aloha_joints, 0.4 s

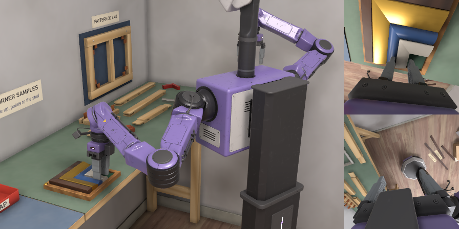R joints 161 76 53 114 56 150 -139, 370 -356 282, 0 0 -100, -90 -43 0, 94. L joints 113 136 74 136 -58 -133 -102, 217 509 39, -5 9 -99, 48 -87 -11, 36. Torso joints 727. Base. Camera -996 1087 761, 75 -55 -36, -59 -81 0
[1.969, 2.378, 1.297, 2.379, -1.007, -2.318, -1.787, 0.38, 2.802, 1.329, 0.933, 1.986, 0.970, 2.623, -2.427, 1.00, 0.727, 0.000, 0.000, 0.000]

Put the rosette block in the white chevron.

[1.936, 2.354, 1.356, 2.382, -0.944, -2.335, -1.750, 0.72, 2.802, 1.330, 0.932, 1.986, 0.969, 2.623, -2.427, 1.00, 0.727, 0.000, 0.000, 0.000]
